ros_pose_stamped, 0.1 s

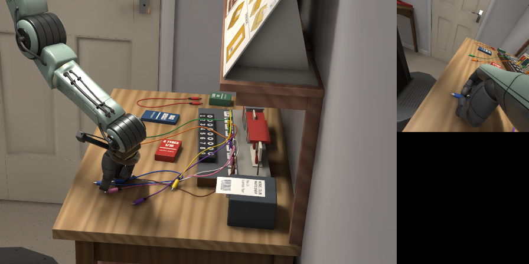R 374 -256 0, -27 7 -96, 26 97 0, 0, tips 22 41 129, 25 65 131, 8 52 83, -13 49 74. Camera 402 -1720 866, 12 89 -44, 99 -11 5
pose: {position: {x: 0.3742, y: -0.2560, z: -0.0003}, orientation: {x: -0.130, y: -0.981, z: -0.016, w: 0.140}}
gripper: {position: 0.0000}
thumb: {thumb_x: 0.0224, thumb_y: 0.0409, thumb_z: 0.1286}
index: {index_x: 0.0247, index_y: 0.0651, index_z: 0.1311}
middle: {middle_x: 0.0083, middle_y: 0.0522, middle_z: 0.0835}
ring: {ring_x: -0.0135, ring_y: 0.0491, ring_z: 0.0740}

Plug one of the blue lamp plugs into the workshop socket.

pose: {position: {x: 0.3742, y: -0.2561, z: 0.0036}, orientation: {x: -0.130, y: -0.981, z: -0.016, w: 0.140}}
thumb: {thumb_x: 0.0224, thumb_y: 0.0439, thumb_z: 0.1276}
index: {index_x: 0.0251, index_y: 0.0629, index_z: 0.1296}
middle: {middle_x: 0.0083, middle_y: 0.0522, middle_z: 0.0825}
ring: {ring_x: -0.0135, ring_y: 0.0487, ring_z: 0.0744}
